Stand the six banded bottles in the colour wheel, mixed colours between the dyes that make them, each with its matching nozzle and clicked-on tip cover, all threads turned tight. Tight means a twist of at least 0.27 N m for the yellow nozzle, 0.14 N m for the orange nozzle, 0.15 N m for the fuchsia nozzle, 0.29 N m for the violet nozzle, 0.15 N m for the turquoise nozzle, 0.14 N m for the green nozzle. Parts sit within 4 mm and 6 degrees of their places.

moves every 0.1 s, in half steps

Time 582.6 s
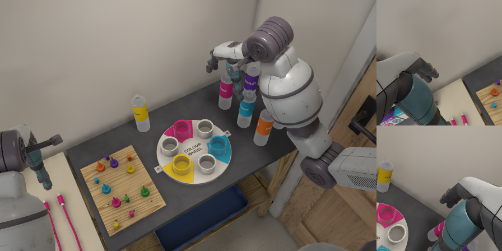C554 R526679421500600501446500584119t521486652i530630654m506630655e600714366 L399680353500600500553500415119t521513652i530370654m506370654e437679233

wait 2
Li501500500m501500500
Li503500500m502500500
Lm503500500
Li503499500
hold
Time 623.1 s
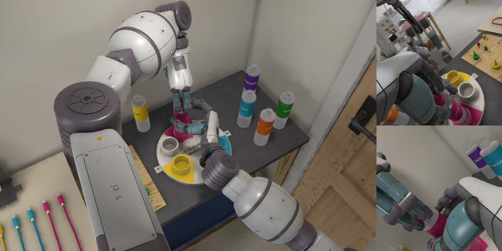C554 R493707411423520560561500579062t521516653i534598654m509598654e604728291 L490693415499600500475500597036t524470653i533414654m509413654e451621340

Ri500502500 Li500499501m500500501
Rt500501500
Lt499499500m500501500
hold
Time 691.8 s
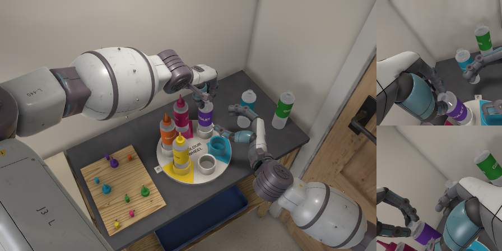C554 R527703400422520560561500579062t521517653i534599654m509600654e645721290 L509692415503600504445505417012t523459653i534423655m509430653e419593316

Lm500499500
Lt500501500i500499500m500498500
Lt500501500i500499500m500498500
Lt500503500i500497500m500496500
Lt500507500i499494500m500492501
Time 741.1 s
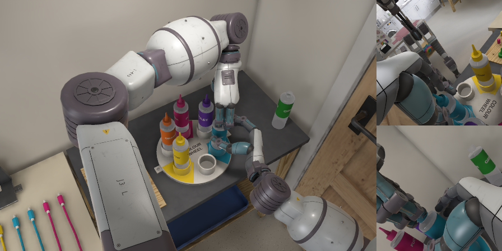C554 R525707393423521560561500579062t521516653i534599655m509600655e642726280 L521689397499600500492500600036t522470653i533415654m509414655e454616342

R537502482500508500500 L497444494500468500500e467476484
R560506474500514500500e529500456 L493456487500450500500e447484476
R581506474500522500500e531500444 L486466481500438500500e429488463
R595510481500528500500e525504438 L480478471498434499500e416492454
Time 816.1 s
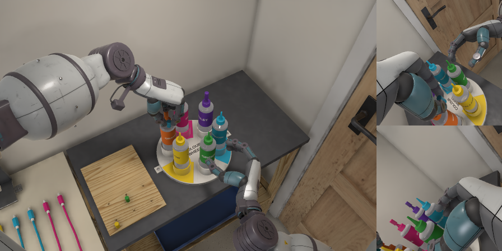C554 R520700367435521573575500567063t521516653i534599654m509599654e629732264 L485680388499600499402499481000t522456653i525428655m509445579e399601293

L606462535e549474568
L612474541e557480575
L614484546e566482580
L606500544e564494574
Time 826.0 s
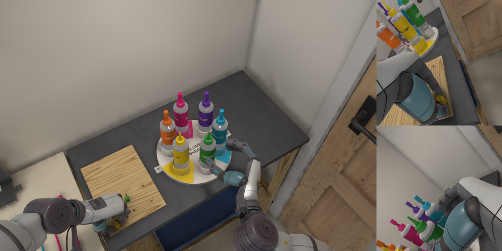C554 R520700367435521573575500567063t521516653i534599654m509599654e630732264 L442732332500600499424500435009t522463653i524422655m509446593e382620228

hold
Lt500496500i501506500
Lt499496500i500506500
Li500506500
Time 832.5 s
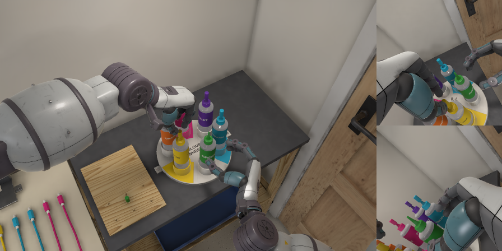C554 R521700367435521573574500567063t521516653i534599654m509599654e630732264 L490678380500600500424500435002t522458653i524426655m509446593e393603282

Lt500496500i501505500
Lt500496500i501505500
Lt500496500i501505500
Lt499496500i500505500
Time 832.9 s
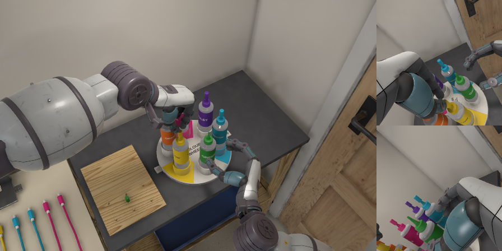C554 R520700367435521573575500567063t521516653i534599654m509599654e630732264 L490677380500600500424500435000t522454653i525432655m509446593e393603282

Lt499496500i500504500
Lt500496500i500503500
L500504500t501498499i501504499m500500499
L500510500t501493498i501509498m500500497
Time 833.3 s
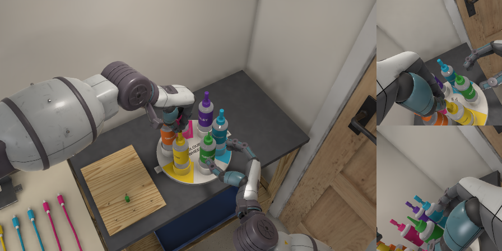C554 R520700367435521573575500567063t521516653i534599654m509599654e630732264 L490678380500600500424500435000t521451653i525435655m509446593e393603282

L498516499m500501496
L498518499t500496499i500504499m500501496
L498520499t500495499m500500496
L499526497t501492498i501505498
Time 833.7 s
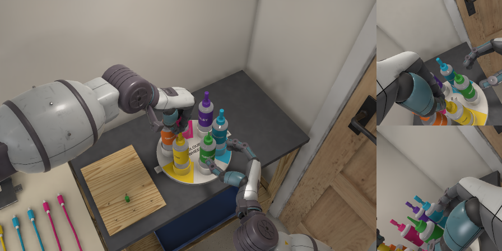C554 R521700367435521573575500567063t521516653i534599654m509599654e630732264 L490679380500600500424500435000t521452653i525436655m509446588e393604282

L496530498t502487496i502510496m500499497
L496536498t501493498i501504499m500499497
L496536500t501495499i500501500m500500501
L495536497m500500504
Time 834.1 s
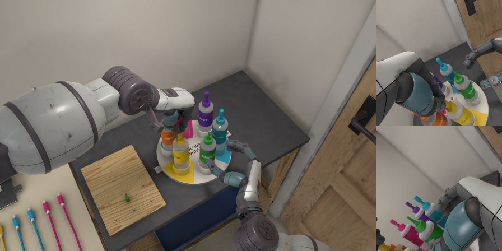C554 R521700366435520573575500567063t521516653i534599654m509599654e630732264 L490680380500600501424501435000t521452654i525436655m509446586e393605282

Lt502489497i501507497m500500503
Lt502488497i502509497m500500499
L496536500t503483495i503515495m500500496
hold
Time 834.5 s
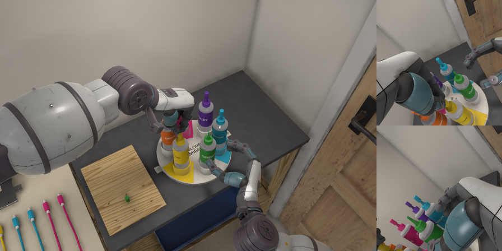C554 R521700366435521573575500567063t521516653i534599654m509599654e630732264 L490680380500600501424501435000t521450653i526435655m509445586e393605282

L496526498t502488496i501512496m500500496
L496514498t501493498i500505498m500500497
L496498500t501498499i499501500m500501500e499492497
L494482499t502506500i499491501m500500506e500486496
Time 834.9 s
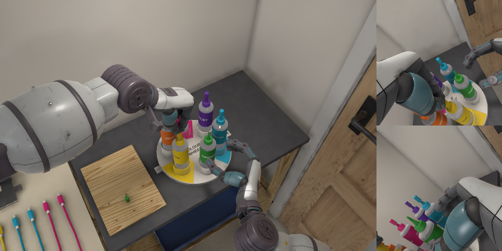C554 R521701367435521573575500567063t521516653i534599654m509599654e630732264 L490679380500600500424500435000t520452654i525436655m509446583e393604282

L486474492500502500500t501511500i497482502m500501509e494488483
L474474486500504500500t501511500i498486500m500499508
L455490473500508500500i499488499
L438502468500510500500
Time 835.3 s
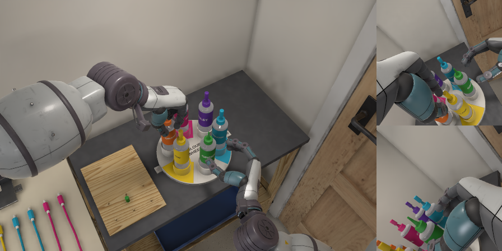C554 R521700367435520573574500567063t521516653i534599654m509599654e629733264 L483675376500600500422500438009t521463654i524422655m509445592e391604276

L423526458498516499500i500497499
L415546451498520499500e475530429
L415566451500520500500e478530431
L421578457500518500500e486530447
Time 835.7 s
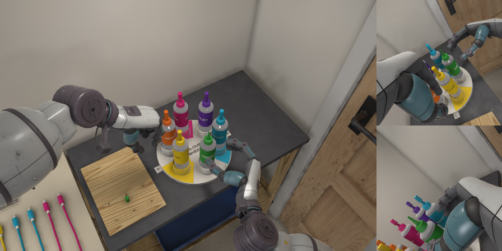C554 R520700367435521573574500567063t521516653i534599654m509599654e630732265 L467685366500600500414501448010t522463654i524421655m509445593e385610262

L430592466497516501500e488532459
L436598472497512501500e494530474
L438602471499510502500e494528474
L440594467500508500500
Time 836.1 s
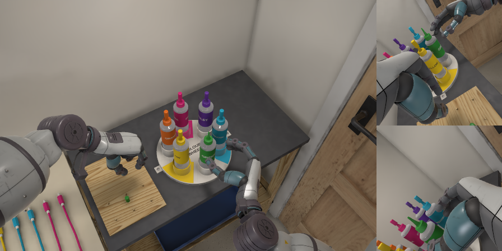C554 R520700367435521573574500567063t521516653i534599654m509599654e630732264 L453704360500600500410500456010t522463654i524421655m509445593e384616255

L447588464500506500500
L456572469500504500500
L467550477499504502500
L480532487
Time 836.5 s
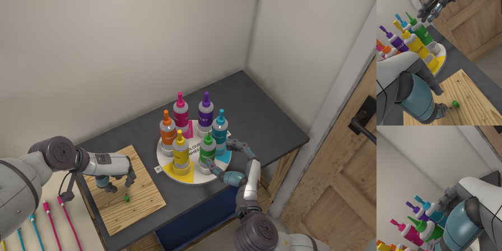C554 R520700367435521573574500567063t521516653i534599654m509599654e630732264 L445718354500600499409500459010t522463654i524421655m509445593e383621250

L491514495
hold
hold
hold
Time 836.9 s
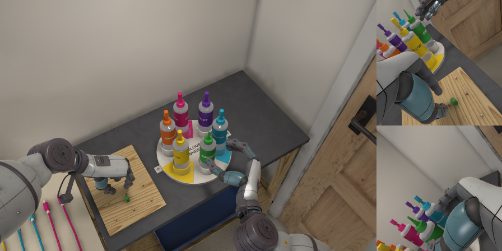C554 R520700367435521573575500567063t521516653i534599654m509599654e630732264 L444719354500600499409500459010t522463654i524421655m509445593e383621250

hold
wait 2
L504510497
L507520495
L514534492
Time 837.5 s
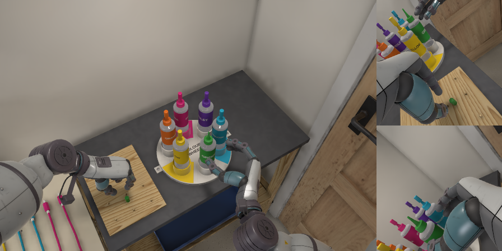C554 R520700367435521573575500567063t521516653i534599654m509599654e630732264 L445721354500600499409499459010t522463654i524421655m509445593e383621250

L515542490e502504513
L512546491
L506540497
L504534497
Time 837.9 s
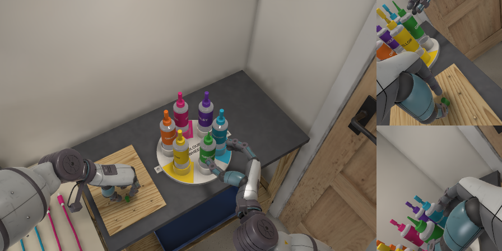C554 R520700367435521573575500567063t521516653i534599654m509599654e630732264 L447729352500600499409499459010t522463654i524421655m509445593e384623253

L501524498
L500514500
hold
hold
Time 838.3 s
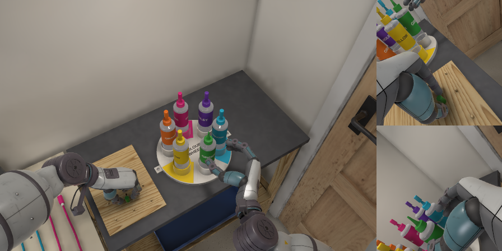C554 R520700367435521573575500567063t521516653i534599654m509599654e630732264 L448732352500600499409500459010t522463654i524421655m509445593e384624254

Lt500497500i500501500
Lt500493500i500505500
hold
Lt500494500i501505500
Lt500494500i501505500
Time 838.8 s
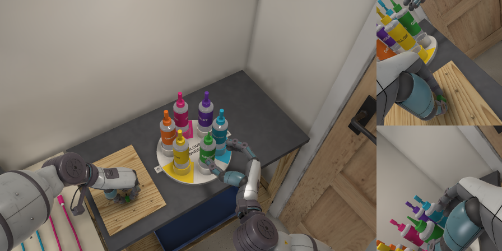C554 R520700367435521573575500567063t521516653i534599654m509599654e630732264 L448732352500600499409500459002t522457654i524425655m509445593e384624254

Lt500498499i500501500
Lt500495498i500505498m500501499
Lt501491496i501509496m500501496
Lt501488496i502512496
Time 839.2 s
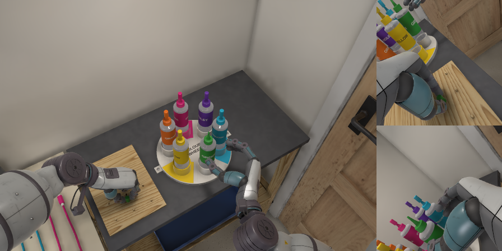C554 R520700367435521573575500567063t521516653i534599654m509599654e630732264 L448732352500600499409500459000t521456653i524427655m509446591e384624254

Lm500500496
Li502510497m500500496
Lm500500496
Lm500500496
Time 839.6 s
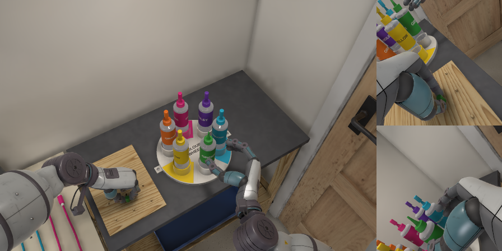C554 R520700367435521573575500567063t521516653i534599654m509599654e630732264 L448732352500600499409500459000t521455653i525427654m509446586e384624254

hold
L500494500t503490497m500500496
L500482500
L502458501m500500497
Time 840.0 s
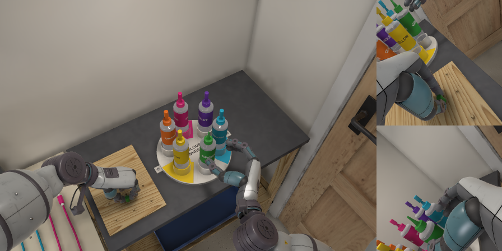C554 R520700367435521573575500567063t521516653i534599654m509599654e630732264 L447731352500600499409499459000t521455653i525427654m509446581e384624253

L504430502m500499498
L516406504e495474479
L526392510e496468486
L546388516e499470502
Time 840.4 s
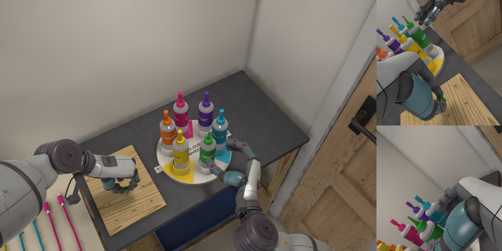C554 R520700367435520573574500567063t521516653i534599654m509599654e630732264 L450714353500600500409500459000t522455653i525427654m509445580e383619249

L561396522e504474523
L574402527e507476538
L583412532e509472550
L590418536e515472565
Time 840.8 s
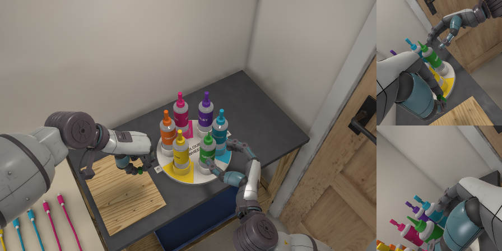C554 R520700367435521573575500567063t521516653i534599654m509599654e630732264 L464694358500600499409499459000t522455653i525427654m509445580e384614256

L595424539e518468571
L597432544e523468579
L601446549e531468590
L599456552e536472593
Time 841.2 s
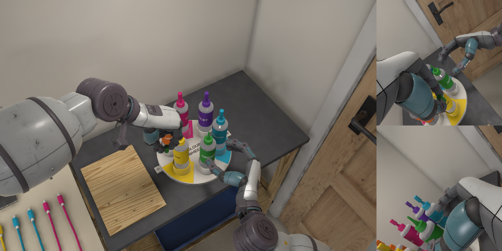C554 R520700367435521573575500567063t521516653i534599654m509599654e629732264 L484679366499600499409499459000t522455653i525427654m509445580e389607272

L592470553e539476590
L582486554e541480584
L575500555
L561510547
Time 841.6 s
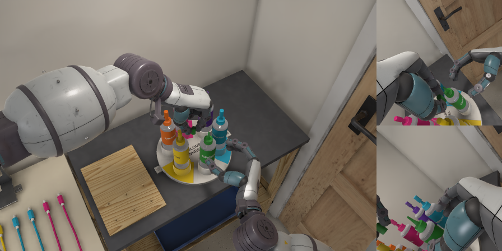C554 R520700367435521573575500567063t521516653i534599654m509599654e629732264 L501676377499600499409499459000t522455653i525427654m509445580e398603291

L541510534
L522506519
hold
hold
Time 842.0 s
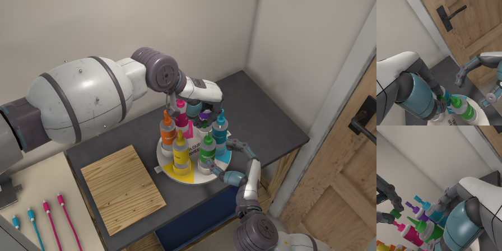C554 R520700367435521573575500567063t521516653i534599654m509599654e630732264 L507677382500600499409499459000t522455653i525427654m509445580e402603297

hold
hold
L507506495
L515508490t504490497i501510497m500499499
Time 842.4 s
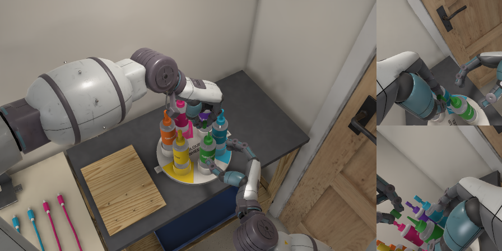C554 R520700367435521573575500567063t521516653i534599654m509599654e630732264 L508677382500600499409500459000t522455653i525427654m509445580e402604297

L517512486
L515514490e503496504
L508518493
L504518497
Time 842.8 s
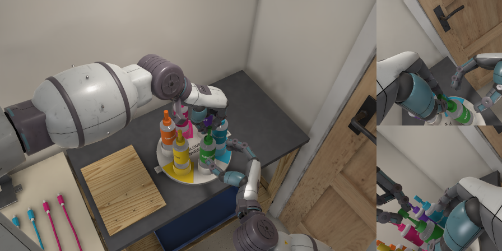C554 R520700367435521573575500567063t521516653i534599654m509599654e630732264 L511680380500600499409499459000t524455653i524427655m509444579e402603298

L500520500t500490497
L498518499t500492498i501508498
Lt500497499i500503499
Lt501500500i500499500
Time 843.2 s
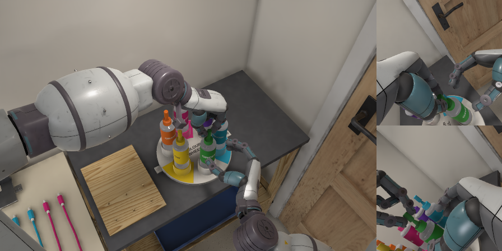C554 R520700367435521573575500567063t521516653i534599654m509599654e630732264 L510683380500600499409499459000t523455653i524426655m509444579e402605298

Lt501501500
hold
Lt500501500i500499500
Lt500503500i500497500
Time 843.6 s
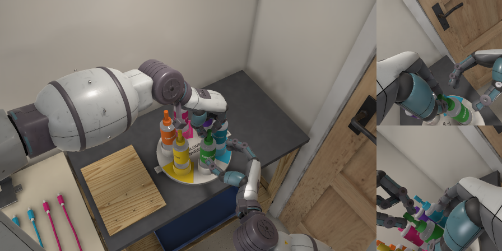C554 R520700367435521573575500567063t521516653i534599654m509599654e630732264 L510683380500600499409500459002t524457653i524425655m509444579e402605298

Lt500503500
Lt500504500m500500502
Lt499503500m500501507
Lt498502500
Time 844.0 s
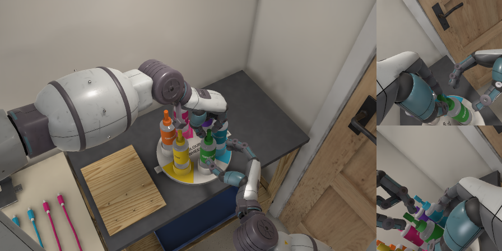C554 R520700367435521573575500567063t521516653i534599654m509599654e630732264 L510683380500600499409500459008t524461653i524422655m509444581e402605298

Lm500503507
Lm500502505
L500488500m500501505
L502478501t499499500i499502500m499499505
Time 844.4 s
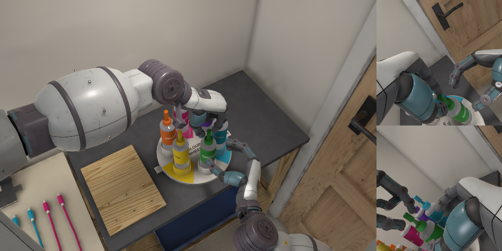C554 R520700367435521573575500567063t521516653i534599654m509599654e630732264 L510683380500600499409499459007t522462653i524422655m509447589e402605298

L502470501t499495500i500505500
L504472500
L503482499t500495500i501505500
L503494499t500496500i501505500
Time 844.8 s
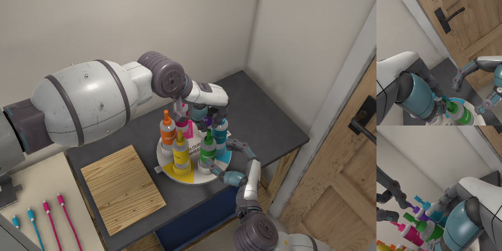C554 R520700367435521573575500567063t521516653i534599654m509599654e630732264 L511677380500600499409500459000t521457653i524427655m508446593e402603298

Lt500496500i501505500
Lt500496500i500505500
Lt500496500i500505500
Lt500496500i500504500
